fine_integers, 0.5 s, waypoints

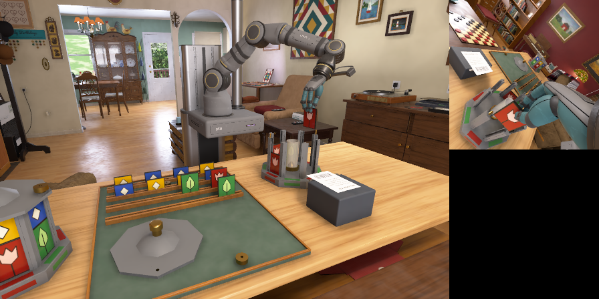R 510 158 225, 1 -6 -100, 20 -98 6, 0, tips 12 33 104, 17 46 105, 3 46 105. Base. Camera 1210 -458 381, -87 37 -32, 40 92 -2
50999,15841,22482,30669,3040,10,32,1247,3285,10380,1748,4592,10537,327,4562,10476,0,0,0

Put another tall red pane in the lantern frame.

50993,15861,20754,30410,3348,116,0,1434,4414,9939,1717,3949,10221,360,4106,10237,5,-14,-1
